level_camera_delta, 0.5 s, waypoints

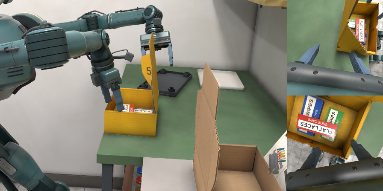R -73 405 1131, 26 96 10, 48 -4 -87, 83. L 71 328 1358, 13 79 -60, -98 21 6, 84. Base. Camera 1293, 2 32 95, 100 -5 0

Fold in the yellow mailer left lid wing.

R500516500501501502501 L488504448473505502468
